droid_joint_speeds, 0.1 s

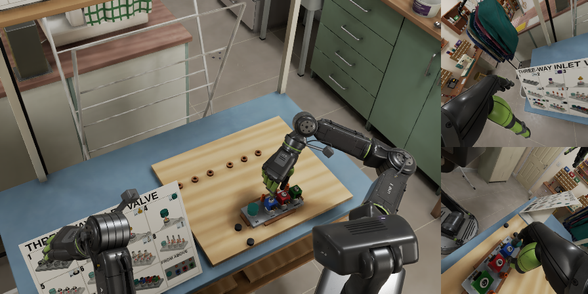R joints 123 102 -107 113 123 -86 -55, 299 -385 128, -1 4 -100, 32 95 3, 16, tips 15 26 124, 15 69 125, 7 43 74, -10 40 66, -21 39 59. L joints 117 29 -74 72 78 -97 41, 567 163 371, 0 0 -100, -100 0 0, 96, tips 15 12 123, 21 -106 124, 4 -106 125, -13 -107 122, -28 -104 102. Torso joints 390. Base. Camera 112 527 1287, 26 -63 -73, -91 -42 3

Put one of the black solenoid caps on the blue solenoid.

[-0.16, -0.65, -0.18, -0.14, 0.31, 0.24, -0.44, 0.81, 0.000, 0.000, 0.000, 0.000, 0.000, 0.000, 0.000, 0.000, 0.000, 0.000, 0.000, 0.000, 0.000, 0.000, 0.000, 0.00, 0.00, 0.00, 0.01, 0.00, 0.00, 0.00, 0.00, 0.000, 0.000, 0.000, 0.000, 0.000, 0.000, 0.000, 0.000, 0.000, 0.000, 0.000, 0.000, 0.000, 0.000, 0.000, 0.000, 0.000, 0.000, 0.00]
